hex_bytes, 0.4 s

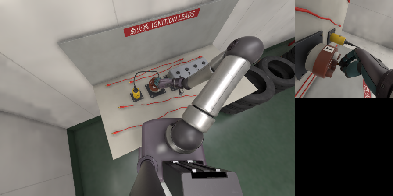R 67 704 484, -53 37 76, -82 -2 -57, 0, tips 13 40 122, 25 56 127, 5 45 121, -10 44 56, -22 42 51. Base. Camera 836, 0 90 43, 100 0 0

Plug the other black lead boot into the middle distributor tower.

7EE80C8168028017F1FFF7F37D484581482382880081F8248008008008097F380E800800800
